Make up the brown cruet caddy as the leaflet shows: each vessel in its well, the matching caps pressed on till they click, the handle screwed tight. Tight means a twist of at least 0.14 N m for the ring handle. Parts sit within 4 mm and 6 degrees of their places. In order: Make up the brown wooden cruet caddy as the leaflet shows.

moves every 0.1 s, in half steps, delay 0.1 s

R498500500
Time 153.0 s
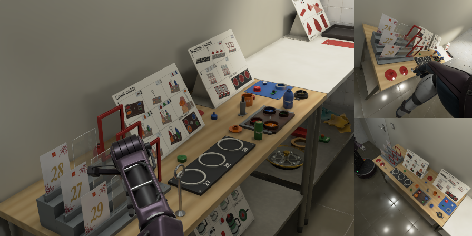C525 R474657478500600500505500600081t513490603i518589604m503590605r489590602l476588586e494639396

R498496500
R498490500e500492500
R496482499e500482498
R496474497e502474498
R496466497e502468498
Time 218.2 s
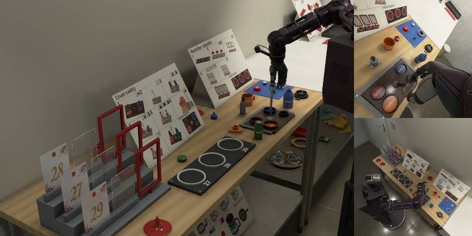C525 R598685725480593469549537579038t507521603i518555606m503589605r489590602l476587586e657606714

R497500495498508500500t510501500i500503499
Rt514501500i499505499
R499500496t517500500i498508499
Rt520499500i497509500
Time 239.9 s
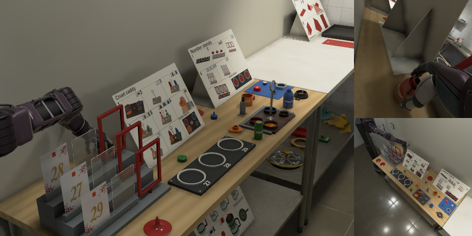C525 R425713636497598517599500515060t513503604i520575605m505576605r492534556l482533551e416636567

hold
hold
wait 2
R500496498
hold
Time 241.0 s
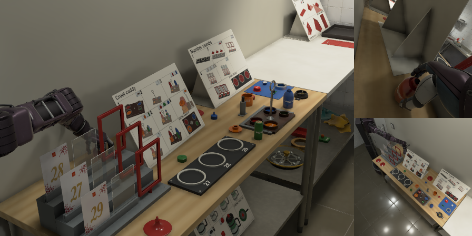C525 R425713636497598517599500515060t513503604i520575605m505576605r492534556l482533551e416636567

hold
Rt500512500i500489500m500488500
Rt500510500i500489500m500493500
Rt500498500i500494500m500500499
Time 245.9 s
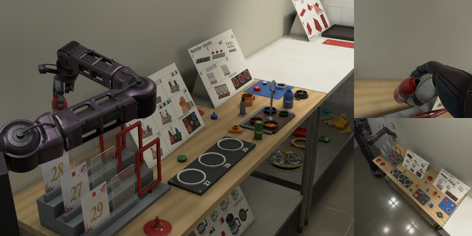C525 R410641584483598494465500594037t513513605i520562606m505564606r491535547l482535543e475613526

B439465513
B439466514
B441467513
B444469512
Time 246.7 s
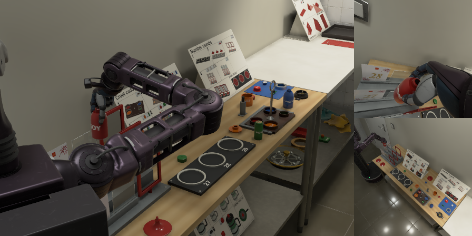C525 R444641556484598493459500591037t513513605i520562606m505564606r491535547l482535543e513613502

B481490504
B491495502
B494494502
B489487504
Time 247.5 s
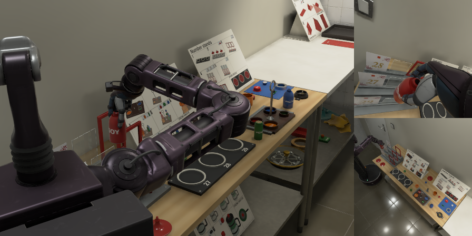C525 R459641551484598492456500590037t513513605i520562606m505564606r491535547l482535543e530613497

B460452515
B463456514
B468462512
B475471510
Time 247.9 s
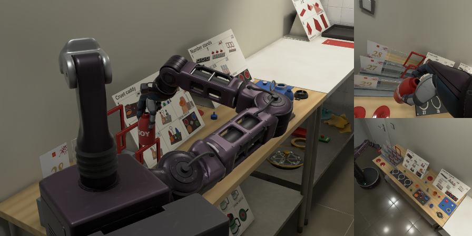C525 R479641547484598491452500588037t513513605i520562606m505564606r491535547l482535543e551613497

B483481506
B493491503
B498492502
B497484505
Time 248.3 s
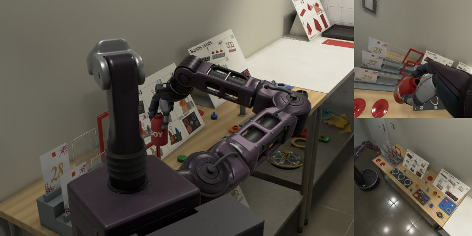C525 R486641546484598491451500587037t513513605i520562606m505564606r491535547l482535543e561613498

B494472509
B492462512
B490454514
B489449516
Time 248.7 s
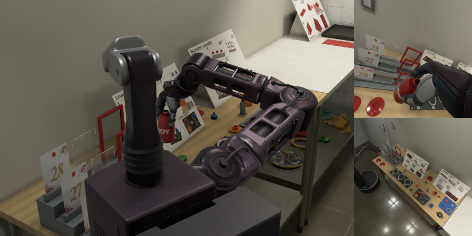C525 R493641551485598491448500586037t513513605i520562606m505564606r491535547l482535543e569613503

B489447517
B490447517
B491452515
B492458513
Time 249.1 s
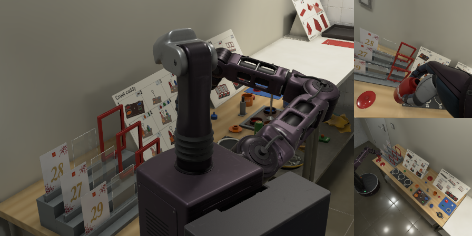C525 R507641560485598490444500583037t513513605i520562606m505564606r491535547l482535543e584613516

B493467510
B495478507
B497489504
hold
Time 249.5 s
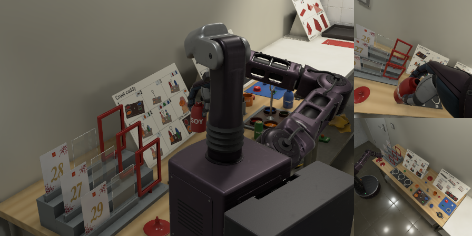C525 R514641566485598489442500582037t513513605i520562606m505564606r491535547l482535543e594613525

hold
hold
hold
hold
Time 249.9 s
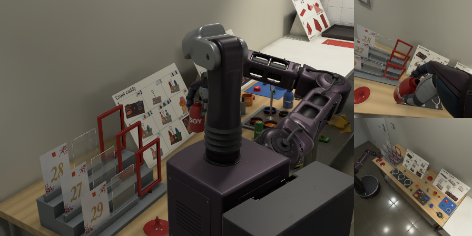C525 R513641566486598490442500581037t513513605i520562606m505564606r491535547l482535543e594613525

hold
hold
hold
hold
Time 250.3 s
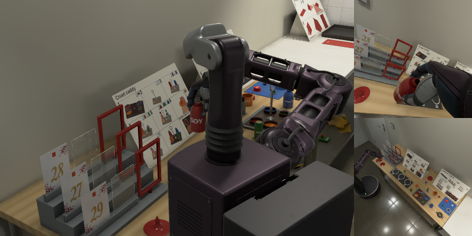C525 R514641566486598490442500581037t513513605i520562606m505564606r491535547l482535543e594613525

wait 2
B500498501
B500494501
B501491502
B501488503
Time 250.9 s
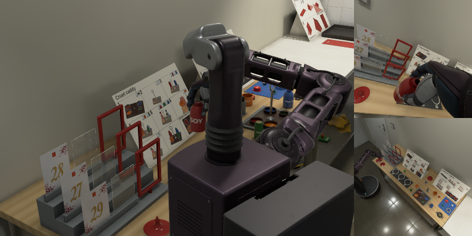C525 R514641566486598490442500581037t513513605i520562606m505564606r491535547l482535543e595613526

B501484504
B501480505
B501478506
B501475506
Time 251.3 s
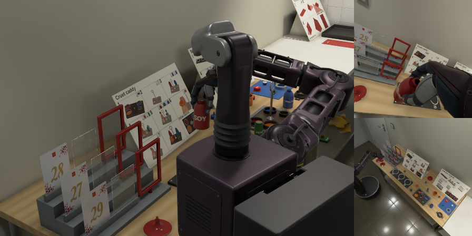C525 R517641571486598489441500581037t513513605i520562606m505564606r491535547l482535543e598613531

B502471507
B502468508
B502465509
B502463509
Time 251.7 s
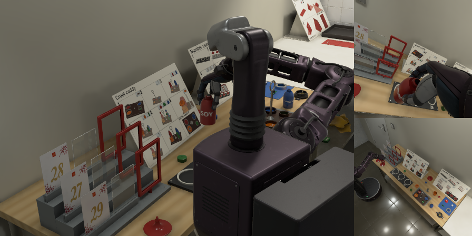C525 R522641578486598489439500579037t513513605i520562606m505564606r491535547l482535543e604613540

B503460510
B503457511
B503454512
B503452512
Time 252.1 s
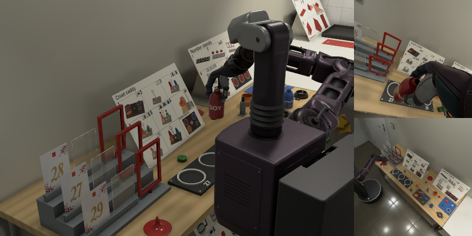C525 R530641589486598489437500578037t513513605i520562606m505564606r491535547l482535543e613613554

B504449513
B504447513
B504445514
B503444514
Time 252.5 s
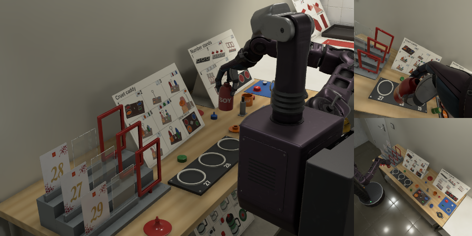C525 R539641604487598488434500575037t513513605i520562606m505564606r491535547l482535543e623613572

B504442514
B504441514
B504439515
B504438516
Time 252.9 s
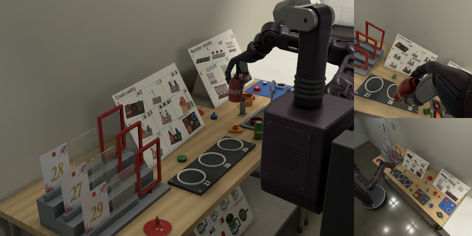C525 R548641621487598488431500573037t513513605i520562606m505564606r491535547l482535543e633613592

B504438516
B505435516
B505435516
B505435516
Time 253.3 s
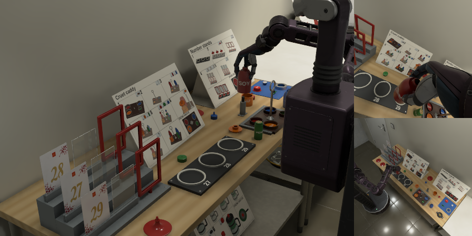C525 R558641640488598487428500569037t513513605i520562606m505564606r491535547l482535543e644613615

B504435517
B504436517
B505434517
B505434516
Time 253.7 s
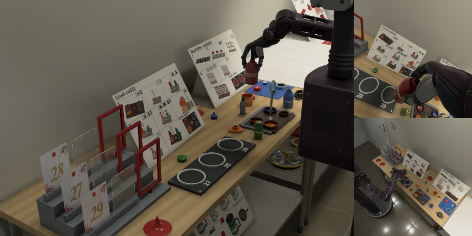C525 R566641661488598486425500566037t513513605i520562606m505564606r491535547l482535543e654613640

B504435516
B504435516
B505435516
B505438516
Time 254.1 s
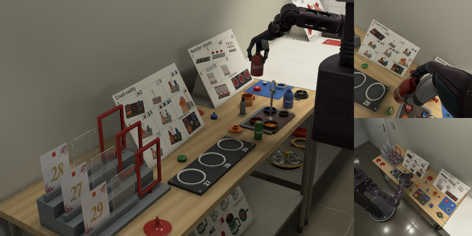C525 R574641682489598486422500562037t513513605i520562606m505564606r491535547l482535543e663613665

B504438516
B504440515
B504441514
B504442514
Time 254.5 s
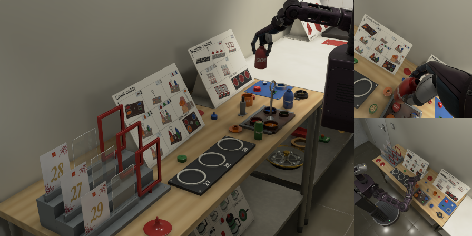C525 R581641702490598485419500559037t513513605i520562606m505564606r491535547l482535543e670613689

B503445514
B504446514
B504448513
B503451512
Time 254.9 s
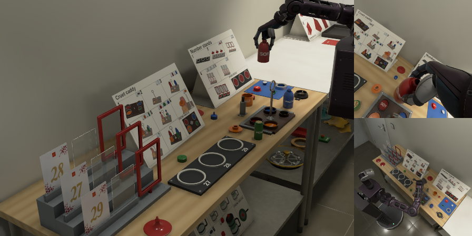C525 R586641720490598485417500555037t513513605i520562606m505564606r491535547l482535543e676613711

B503452512
B503454512
B503457511
B502461510
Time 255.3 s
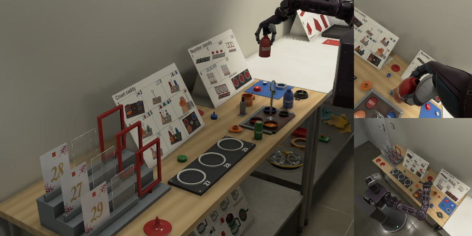C525 R590641736491598485415500552037t513513605i520562606m505564606r491535547l482535543e680613730

B502463509
B502466508
B502468508
B502472507
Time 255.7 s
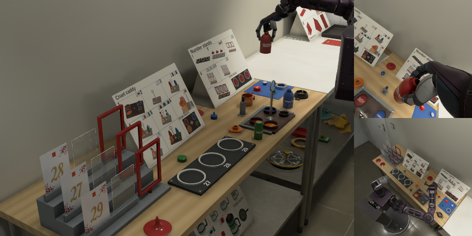C525 R593641749491598485413500550037t513513605i520562606m505564606r491535547l482535543e683613745

B502474507
B502478506
B501481505
B501485503
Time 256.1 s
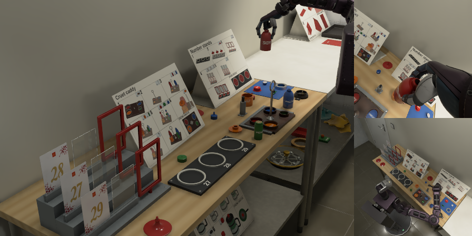C525 R594641758492598484412500548037t513513605i520562606m505564606r491535547l482535543e684613756

B500488503
B500491502
B500494501
hold
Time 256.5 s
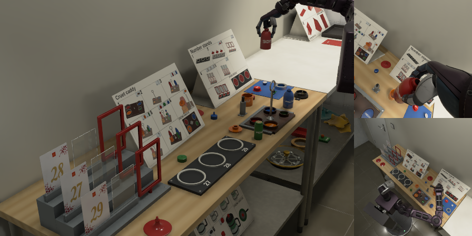C525 R595641762492598484412500547037t513513605i520562606m505564606r491535547l482535543e685613761

hold
hold
hold
hold
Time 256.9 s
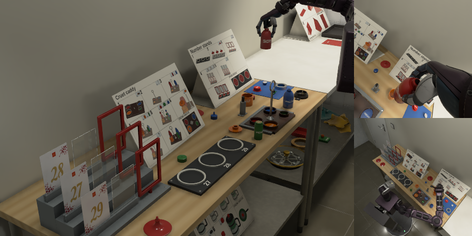C525 R595641762492598484412500547037t513513605i520562606m505564606r491535547l482535543e685613761

R500500498
R499506492500494500500
R497514485500484500500
R493528472500468500500
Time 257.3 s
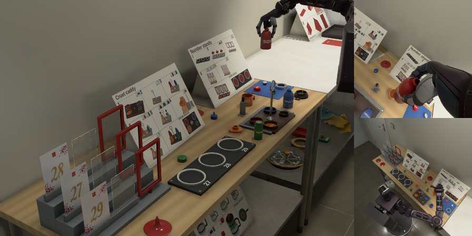C525 R595642762492598484411500546037t513513605i520562606m505564606r491535547l482535543e685613761

R488544463500456500500
R486556455500444500500
R485562450500438500500
R483564448500436500500
